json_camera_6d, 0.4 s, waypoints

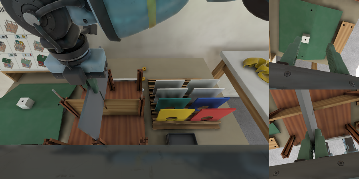R -121 -2 330, 0 56 83, 100 -1 1, 6. L -410 -82 310, -1 57 82, 2 82 -57, 50. Base. Head 0 56. Camera 1313, 0 -57 -82
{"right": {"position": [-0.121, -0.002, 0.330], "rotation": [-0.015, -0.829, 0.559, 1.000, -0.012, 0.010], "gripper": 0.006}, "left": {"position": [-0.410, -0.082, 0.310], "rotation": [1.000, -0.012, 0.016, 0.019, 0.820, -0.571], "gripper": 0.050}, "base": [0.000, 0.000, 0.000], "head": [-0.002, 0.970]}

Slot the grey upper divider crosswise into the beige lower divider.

{"right": {"position": [-0.121, 0.037, 0.385], "rotation": [-0.016, -0.829, 0.559, 1.000, -0.013, 0.009], "gripper": 0.000}, "left": {"position": [-0.410, -0.082, 0.310], "rotation": [1.000, -0.012, 0.016, 0.019, 0.820, -0.572], "gripper": 0.050}, "base": [0.000, 0.000, 0.000], "head": [-0.002, 0.970]}
